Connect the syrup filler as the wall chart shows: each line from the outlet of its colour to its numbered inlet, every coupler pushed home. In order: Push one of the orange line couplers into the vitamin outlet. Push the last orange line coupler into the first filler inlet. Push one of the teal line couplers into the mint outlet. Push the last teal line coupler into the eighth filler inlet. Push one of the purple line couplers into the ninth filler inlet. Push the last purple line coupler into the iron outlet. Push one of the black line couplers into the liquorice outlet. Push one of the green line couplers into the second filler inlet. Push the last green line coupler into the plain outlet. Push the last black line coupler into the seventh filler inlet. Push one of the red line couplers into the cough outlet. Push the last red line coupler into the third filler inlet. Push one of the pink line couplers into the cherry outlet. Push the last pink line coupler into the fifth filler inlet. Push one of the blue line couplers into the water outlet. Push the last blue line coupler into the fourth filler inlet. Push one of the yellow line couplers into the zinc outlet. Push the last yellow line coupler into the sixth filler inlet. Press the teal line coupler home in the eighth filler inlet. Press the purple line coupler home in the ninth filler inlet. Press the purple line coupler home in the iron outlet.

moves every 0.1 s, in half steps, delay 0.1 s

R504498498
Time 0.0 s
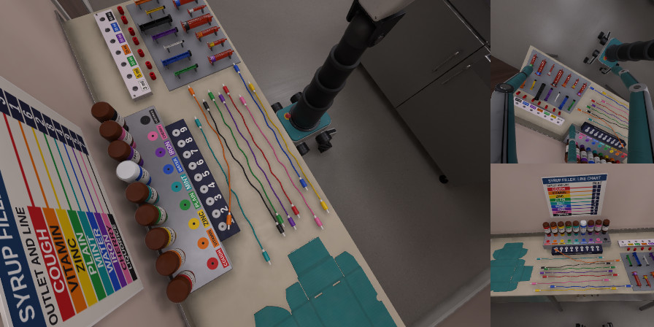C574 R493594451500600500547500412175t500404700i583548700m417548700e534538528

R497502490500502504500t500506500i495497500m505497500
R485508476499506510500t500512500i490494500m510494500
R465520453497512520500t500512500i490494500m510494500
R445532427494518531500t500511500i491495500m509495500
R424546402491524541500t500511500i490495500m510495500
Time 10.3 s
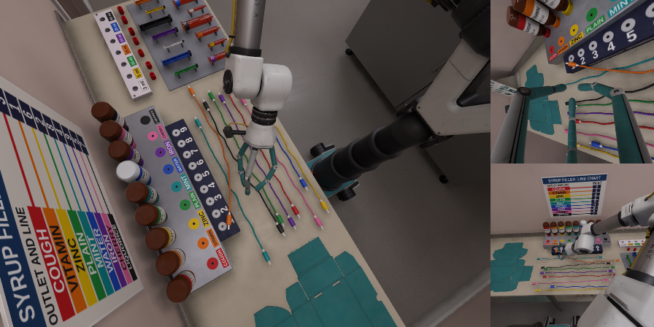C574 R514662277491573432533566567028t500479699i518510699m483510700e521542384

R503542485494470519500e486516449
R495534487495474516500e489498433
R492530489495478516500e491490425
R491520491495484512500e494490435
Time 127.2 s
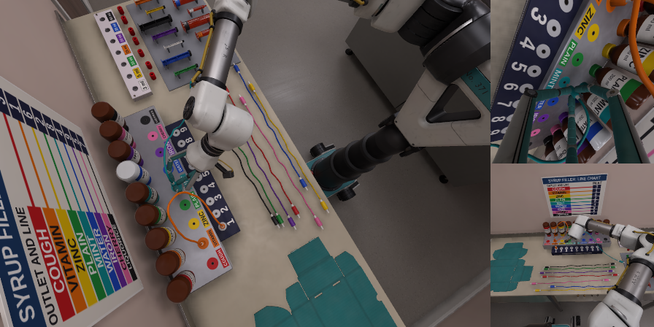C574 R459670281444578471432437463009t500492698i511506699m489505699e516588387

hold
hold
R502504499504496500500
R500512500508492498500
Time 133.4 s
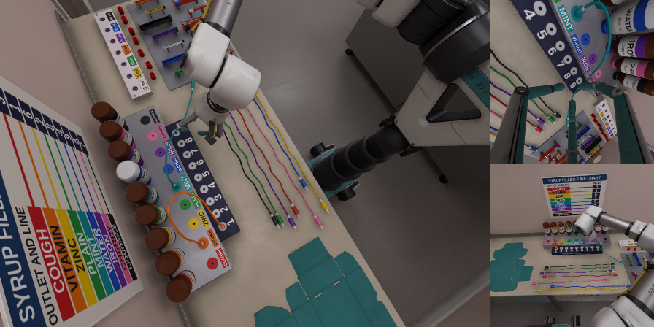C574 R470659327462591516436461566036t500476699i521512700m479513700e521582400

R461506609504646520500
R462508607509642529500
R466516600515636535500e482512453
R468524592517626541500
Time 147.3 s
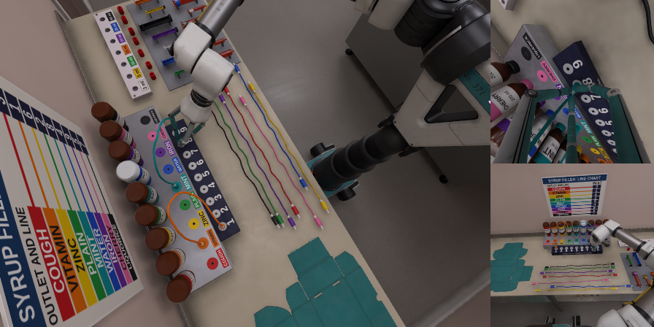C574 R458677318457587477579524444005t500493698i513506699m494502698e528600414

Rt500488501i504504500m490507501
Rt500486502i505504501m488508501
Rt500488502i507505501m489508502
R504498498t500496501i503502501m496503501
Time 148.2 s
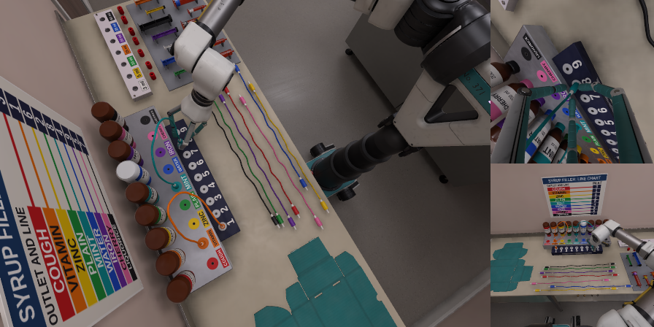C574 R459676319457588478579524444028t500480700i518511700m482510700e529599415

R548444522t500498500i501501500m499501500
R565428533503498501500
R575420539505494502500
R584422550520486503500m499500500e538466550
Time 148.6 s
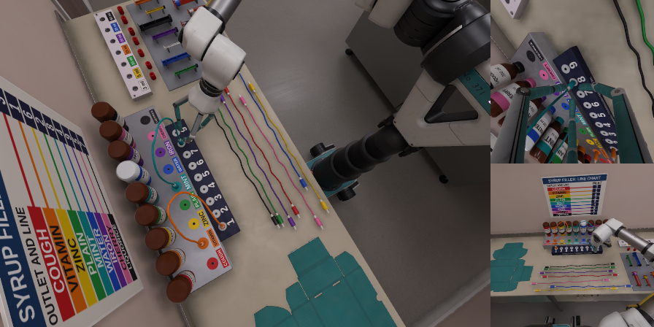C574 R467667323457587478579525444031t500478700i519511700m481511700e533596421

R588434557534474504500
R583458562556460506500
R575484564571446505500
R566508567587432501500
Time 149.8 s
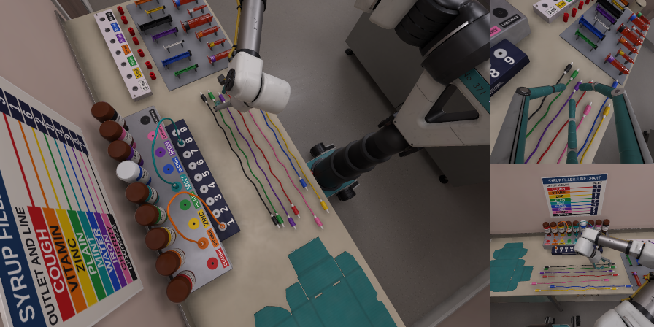C574 R494675355463580547576497565032t500478700i519512700m480511700e525593409

R512556509548466467500e465494419
R506534503532480478500e476488443
R503518501e486488466
Re494490485
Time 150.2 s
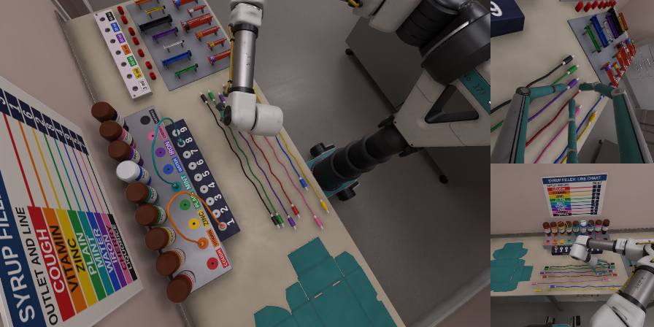C574 R496684358467572561560466572032t500478700i519512700m480511700e518593394

hold
hold
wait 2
R497498506
R492500515
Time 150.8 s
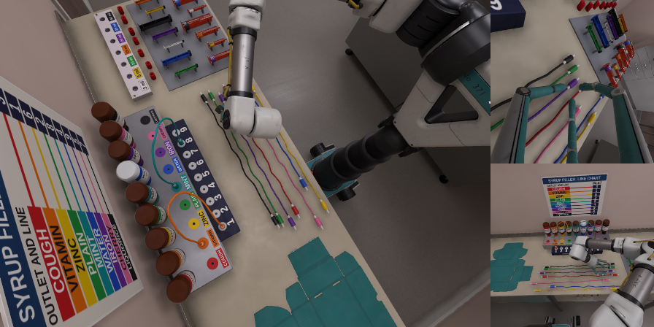C574 R496684358467572562560465572032t500478700i519512700m480511700e518592393

R486506528
R481514537
R481522537500502500500
R483528532
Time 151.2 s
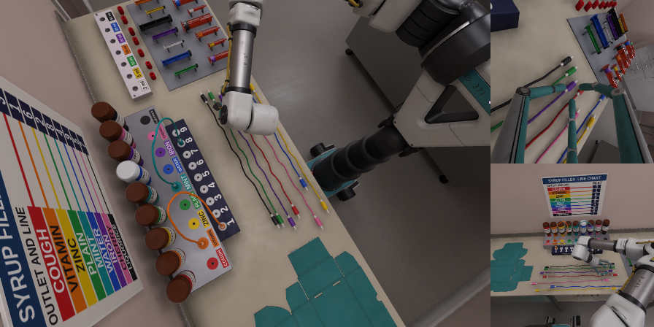C574 R494685361467572561560465572032t500478700i519512700m480511700e519592396

R491532521
R497532511
R500526504
R502518499
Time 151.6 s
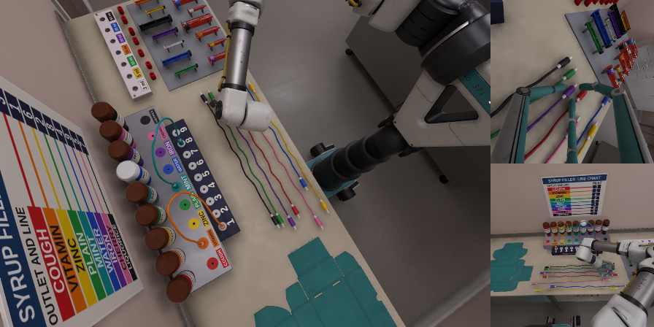C574 R492690366468572562560465572032t500478700i519512700m480511700e520594398

hold
R504510500t500501501i497498500m502498500
Rt500503501i496497500m503496500
Rt500503501i496497500m503496500
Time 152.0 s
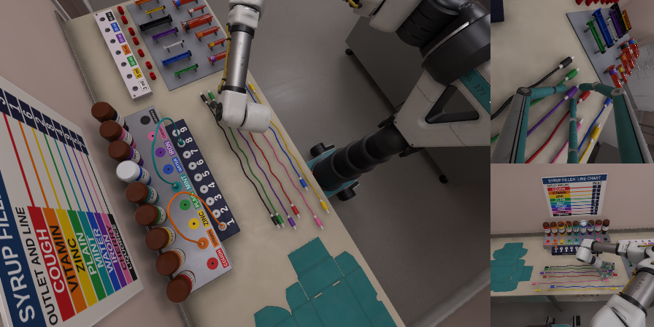C574 R491692365467571562561466572026t500483699i518511700m484512699e520595397

Rt500503501i495497500m503496501
Rt500503501i495497500m502496501
R504504503502500499500t500498501i495497500m498499500
Ri495497500
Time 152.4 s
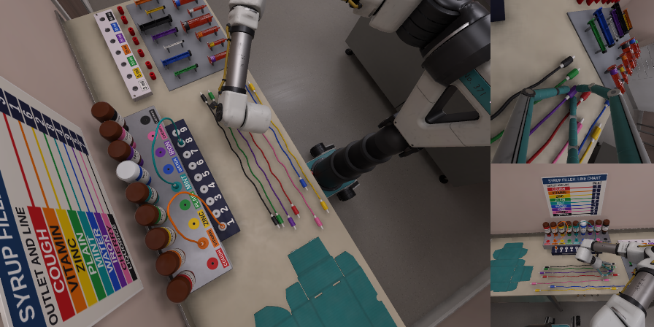C574 R491692365467572562561466572015t500488699i512507700m488510700e520595397

Rt500499500i499499499m500497499
Rt500505499i493496497m507493498
Rt500507498i491495496m510492497
Rt500507498i489494496m510492497
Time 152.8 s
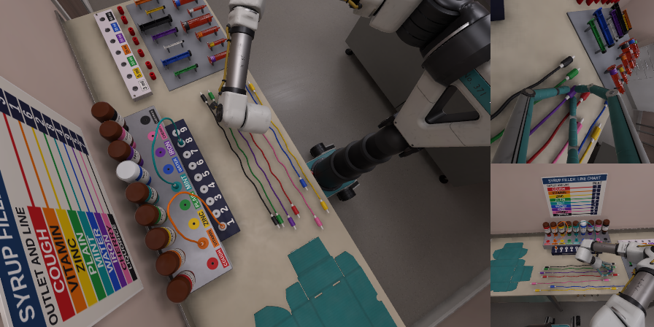C574 R491692366467571562561465572013t500488699i511506699m488509699e519595397

R504498500t500508498i488493496m511491496
R504492500t500509497i487493495m512491495
R505482497t500510496i485492494m513490494
R508472493t500512496i485492494m515489494
R509462491t500511496i488493495m514489494
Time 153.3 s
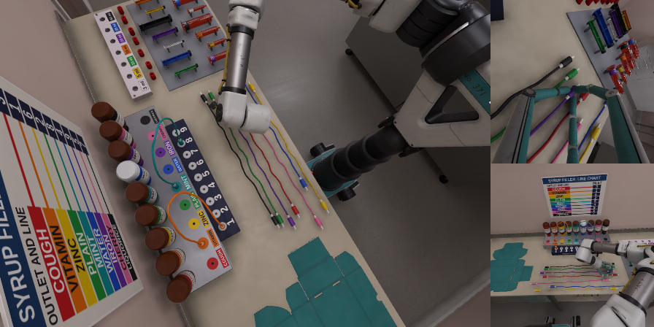C574 R491691366467571562560465572009t500489698i507504698m489509699e520594398

R509454488t500509497i494496498m512491495
R508454489
R507462492m512490495
R506476494
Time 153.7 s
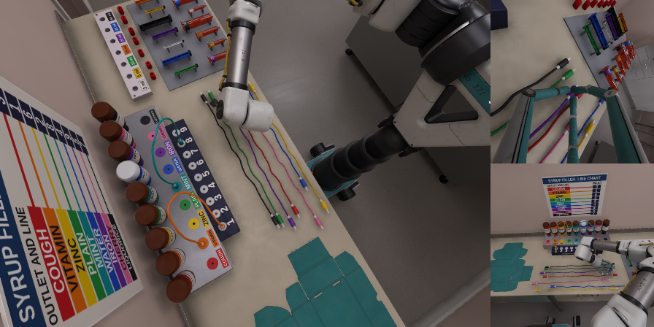C574 R492686364467571562560465572009t500489698i506503698m489509699e520592398

hold
hold
hold
hold
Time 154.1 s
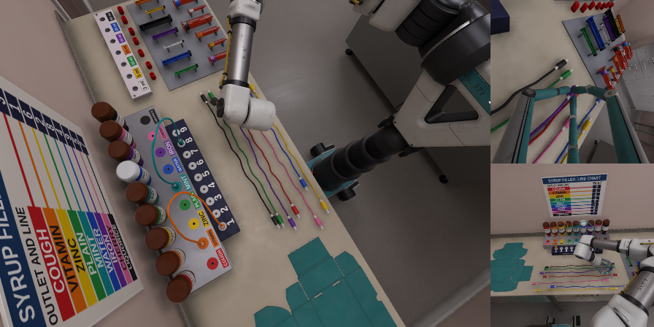C574 R493683364467571562560465572009t500489698i506503698m489509699e520591398

R497484495492504507500m511489495
R493470490483510511500
R482450483467520523500
R474436478450530534500e535474570
R462428468431542541500
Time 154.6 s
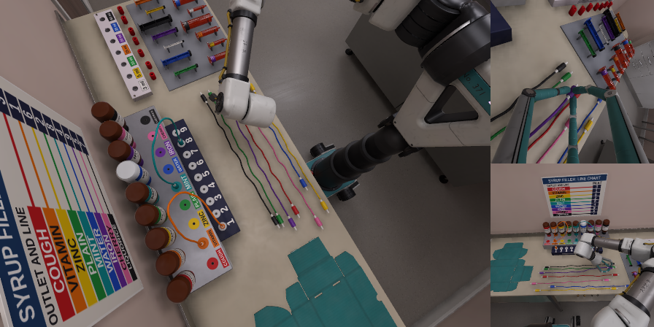C574 R491679362466575557567477571009t500489699i506503698m489509699e522589404

R455430463417552545500
R448444458405562542500
R444462455396570538500
R440478453390576528500t500510497i492496497m513487494
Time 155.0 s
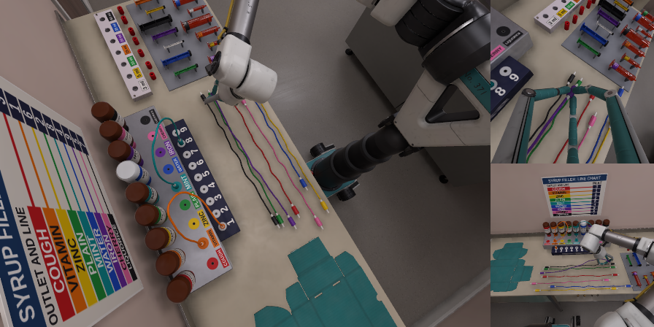C574 R483670354460586531584522549009t500489699i506503698m489509699e531588418

R439486454388578520500t500512496i490495496m514486493
R440492455391576509500t500513495i489494495m516485492
R441496457396570501500
R440502455408562493500
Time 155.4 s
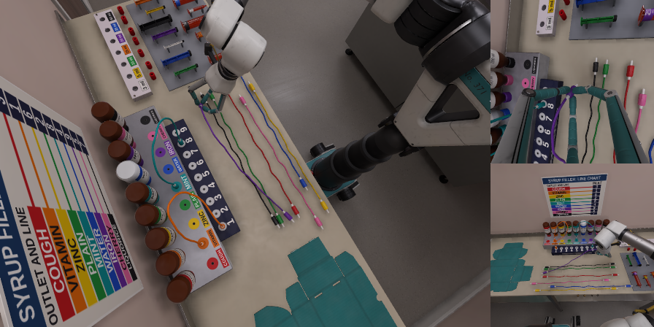C574 R473669345457590496590543491008t500489698i506503697m489508699e540591429

R437506455422550490500i490495496
R436512453442536490500
R439516454462524493500e478504480
R445514457478514496500t499511497i493496498m513487494e469504467
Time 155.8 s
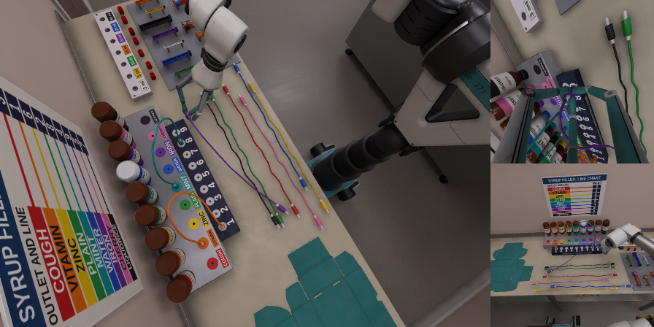C574 R463670336457586472584527453008t500489698i506503697m489508699e541593430

R452510462t499509497i496498499m511488495
R466504471496502500500t499509497m512488494
R477500478
R489498488t499510497
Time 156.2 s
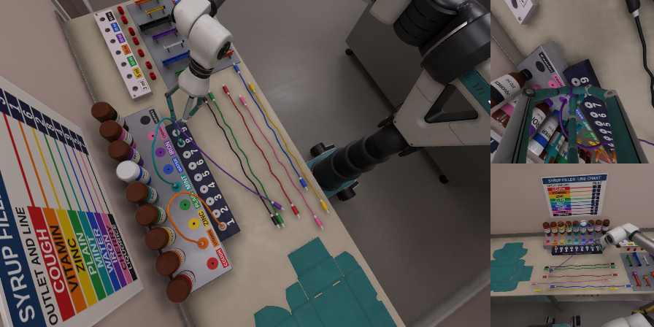C574 R456672330457584468583522448009t500489699i506503698m489508699e536593425

hold
Rt500509497i492496496m512492495
hold
hold
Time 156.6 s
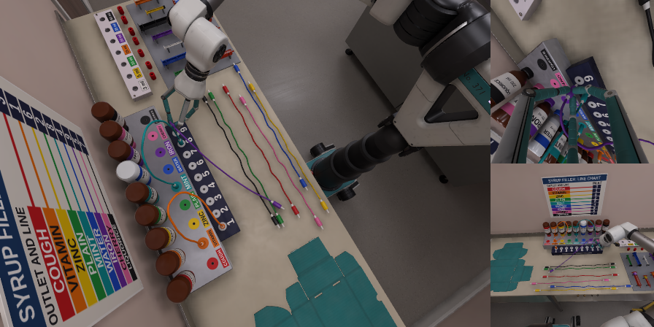C574 R454672329457584468583522448009t500489699i506503698m489509699e536593424

hold
R504504498
R502512499499502498500
R501518497
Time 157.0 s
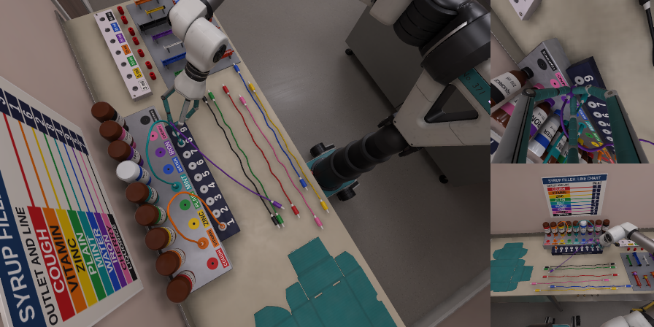C574 R454672329457584468583522448008t500489699i506503697m489509699e536593424

R501520497501504497500
R501516497
R504514498
R504512498
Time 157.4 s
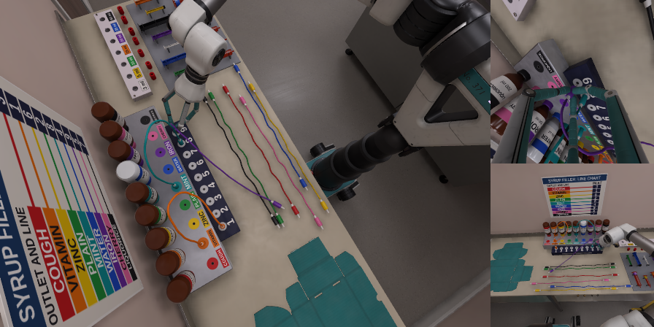C574 R454676329458585468582521447008t500489699i506503697m489509699e535594423

R504512498
hold
hold
hold
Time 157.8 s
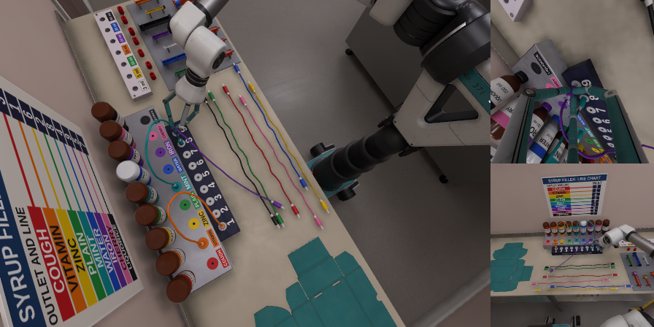C574 R454677329457585469582521447008t500489699i506503697m489509699e535595423

Rt500511496i490494496m514489494
Rt500512496i488493495m516488493
Rt500513496m517488493
R502502499t500515494i485491493m520486491
R502508499t500520492i479488490m525483488
R502514499i478488489m526482487
Rt500520492
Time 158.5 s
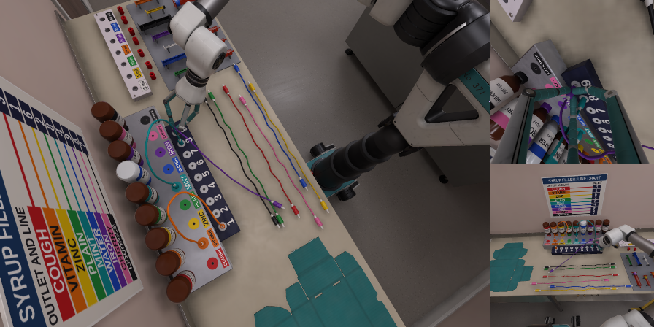C574 R454678329457585469582521447007t500490698i505503697m489509699e534595423

hold
Rt500513495i486492494m519486491
R501502497501498502500t500502499i500499500m506494497
R499494494504494503500t500494501i509505502m497499500
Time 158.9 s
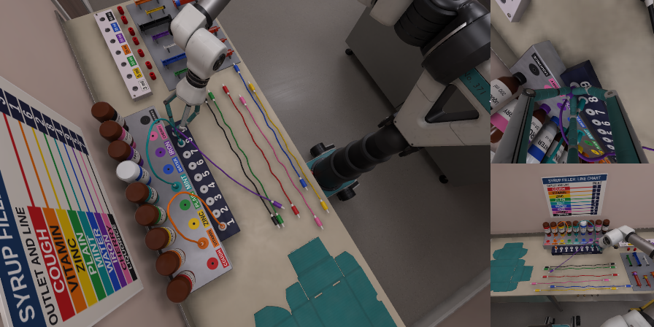C574 R454679329457585469582521447007t500490698i505503697m489509699e534595423

R496486493505488504500t500493501i511506503m496500500
R494478489507484505500t500494502i511507503m496500501
R494474489507484505500t500497501i504502501m496500501
R498478492
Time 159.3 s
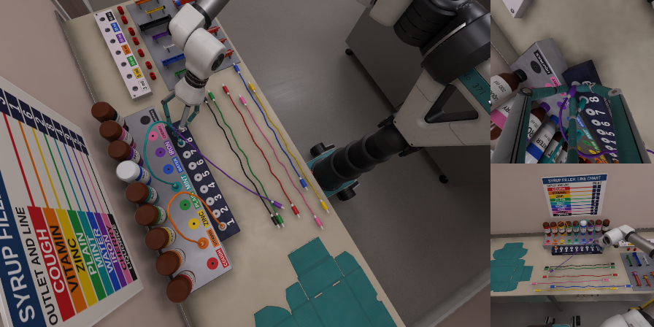C574 R453677328458585468584524452023t500482700i516509700m486509699e534595422

R500486496504494503500t500501500i499499500
hold
Rt500503500i497499500m502499500
Rt500506500i495497500m504498500
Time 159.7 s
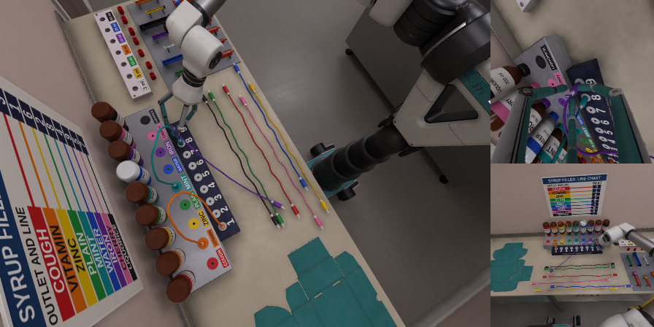C574 R453676328458585469586526456023t500482700i516509700m485508700e534594422

Rt500506500i499500500m505498500
R504496498t500506500m505498500
Rt500506500i500500499m505497500
Rt500506500m504497500
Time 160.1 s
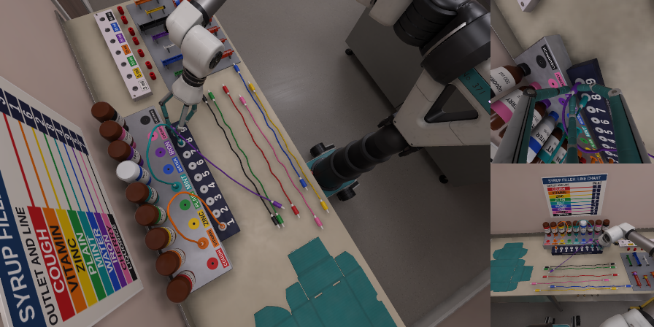C574 R453675328458585468586526456014t500489700i516509700m490506700e534594422

Rt500502500m505497500
Rt500506497i491495497m507496497
Rt500515494i481489493m517490492
Rt500522490i471484488m526485486
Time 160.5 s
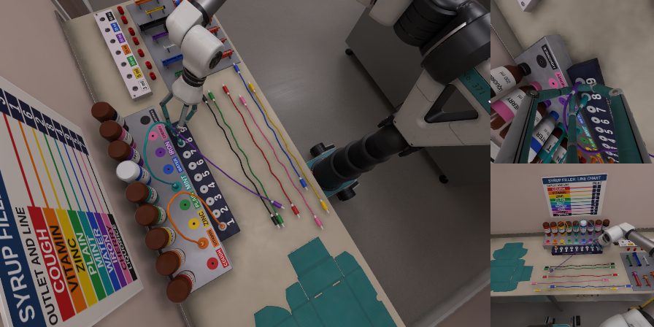C574 R453675328458585468586527456008t500493699i515509699m494504700e534594422

Rt500519492i474485489m523486488
R504504500t500516494i477487491m520488490
R505512502t500518493i475485490m523486489
R507520501t500520492i472483488m525485487
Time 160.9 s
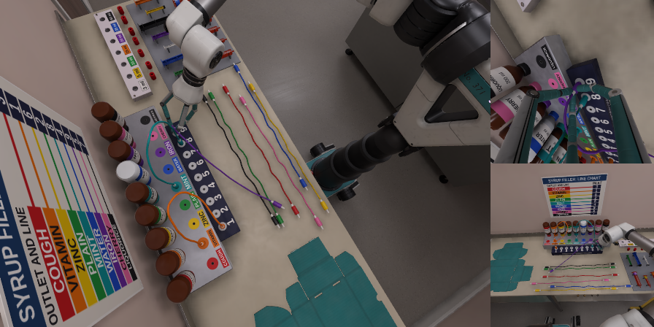C574 R453675328458585469586526456006t500495699i514509699m494504699e534594422

R505526502t500521491i471483487m527484486
R505530502
R506534503
R507532505
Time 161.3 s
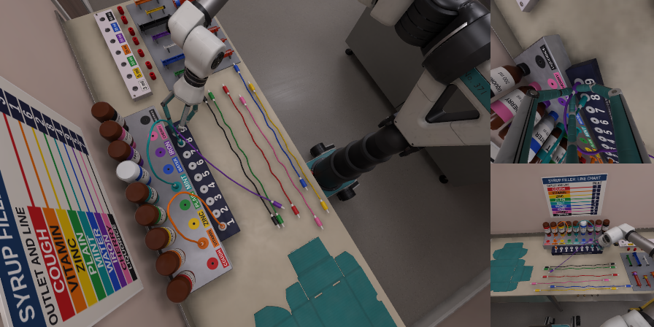C574 R453676328457584468586527456006t500495699i514508699m495503699e534595422

R510524506
R513524507
hold
R511522503
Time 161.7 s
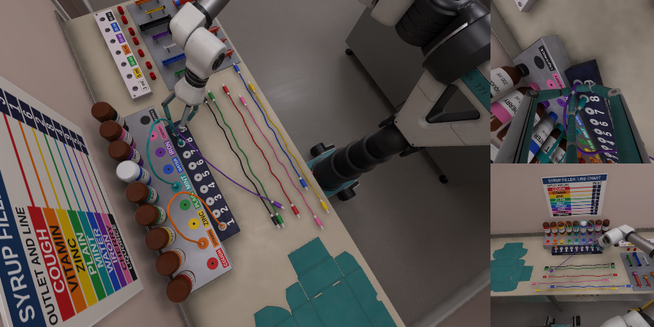C574 R453677328456584468585527456006t500494699i514507699m494501699e534595423

R508520502
R507514501
R505508502
R505504502
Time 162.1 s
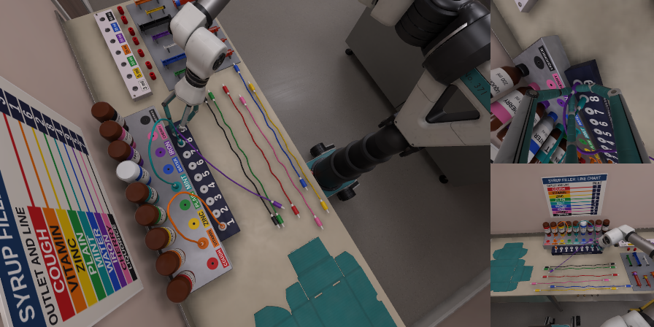C574 R453677328456584468585527456006t500494699i513507699m494501699e534595423

hold
hold
hold
R507500501
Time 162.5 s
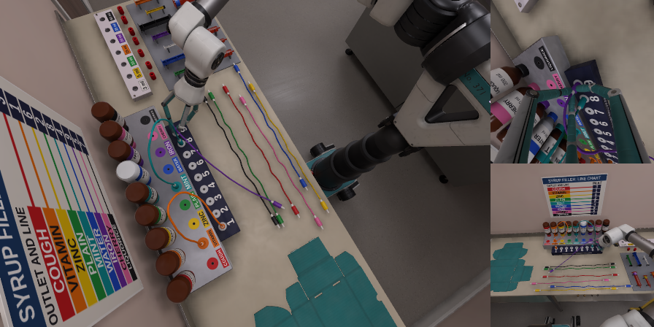C574 R453677328457585468586527456005t500494699i513507699m494502699e534595422

R507496501t500522491m526487486
R507494501t500514494i480489492m518492491
Rt500498498i493496497m501501497
Rt500487500i503502500m489507500
Rt500485501i505503501m488509501
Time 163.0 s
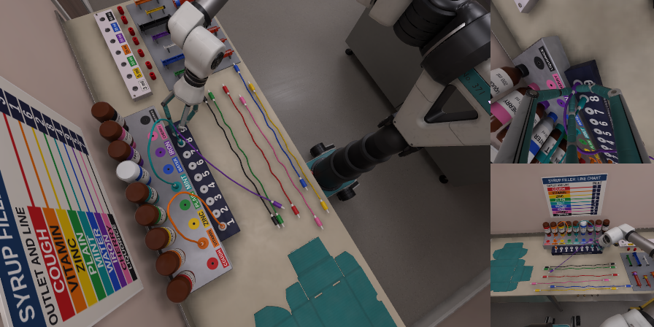C574 R453677328458585468586526456008t500492698i513507699m493503698e534595423

Rt500488502i506504501m488509502
Rt500496501i503502501m494504501
R504498498t500501500m496502500
hold
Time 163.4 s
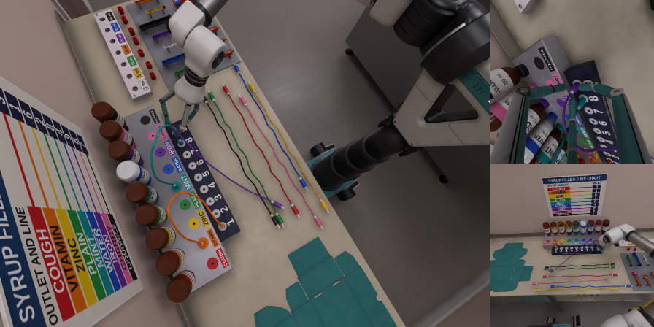C574 R454676329458585469586526456030t500478700i518511700m482511700e534595423

R510492501t500501500
R515482508m499500501
R530464518
R546446530t500498500i501501500m498500501
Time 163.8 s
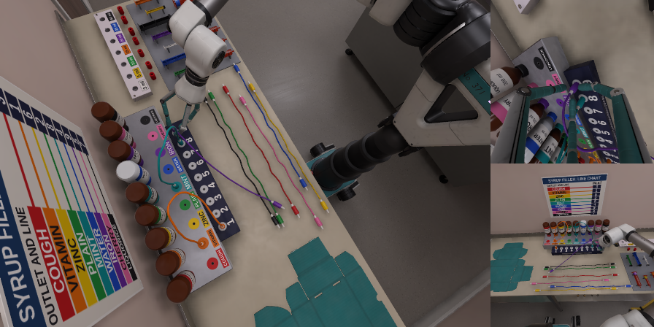C574 R455675329458585468586527456030t500480699i518511700m480512700e536594424

R563430541500498500500m499500500
R573418542502494499500m500500499
R583420532506482499500m501500499
R590428515511468499500
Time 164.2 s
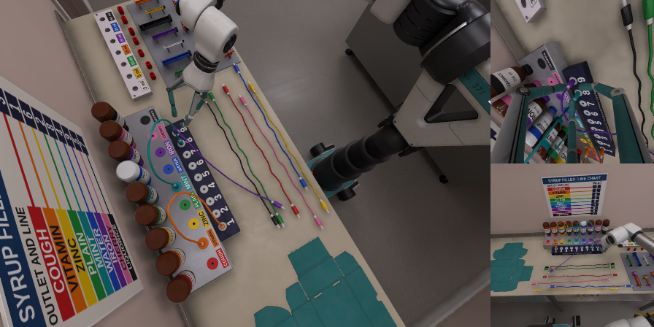C574 R464665335458585468586527457032t500478699i519511700m480511700e544592433

R590448486518450499500
R589470459522432499500
R585490429524414498500
R583504410522398499500e453492459
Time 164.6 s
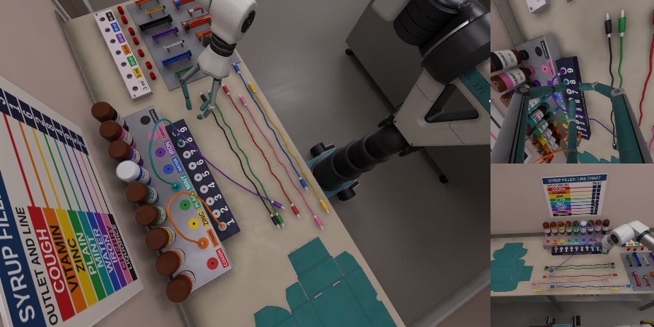C574 R476658334465587466593529478032t500478699i519511700m480512699e547591435

R587514396519384501500e442492443
R591518387515374503500
R596520380507364505500
R600522373499358507500
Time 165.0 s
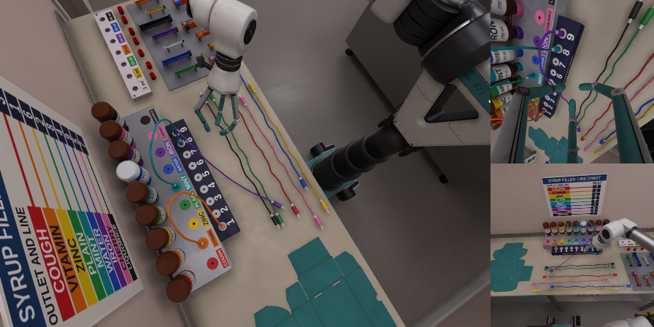C574 R490660320486591462589529536032t500478699i519511700m480512699e538590427

R600524373489354508500
R600524373480352509500
R596524378471356509500e443540403
R591526383462360509500
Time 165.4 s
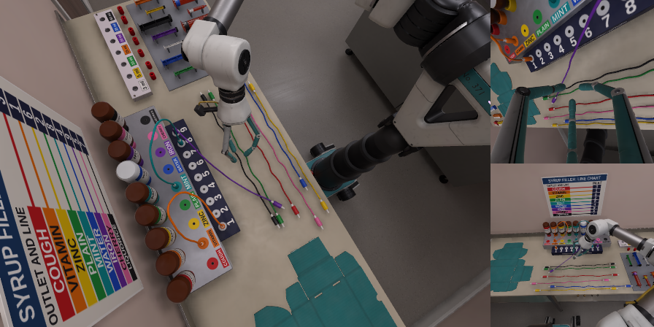C574 R509664298517590460529534589032t500478699i519511700m480512699e525595408

R584534391455370509500
R577546402450380509500
R566562417447392508500
R553570430448406505500
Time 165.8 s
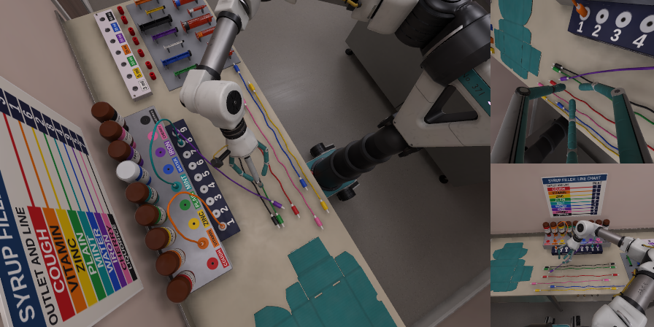C574 R523669281542582461466554577032t500478699i519511700m480512699e519605393

R539574450452422503500
R525568466458438502500
R515554481470456503500
R509536491479472502500
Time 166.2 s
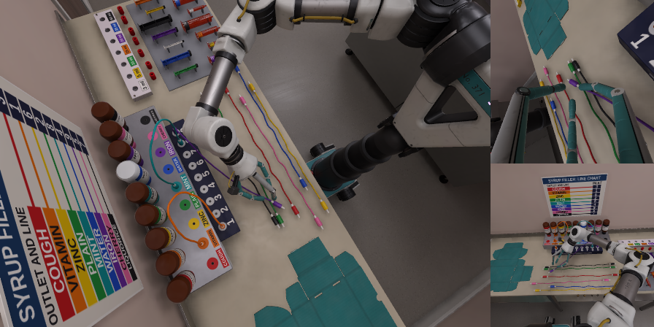C574 R530679274556574463441567545032t500478699i519511700m480512699e518615385

R505520497489484501500
hold
hold
hold
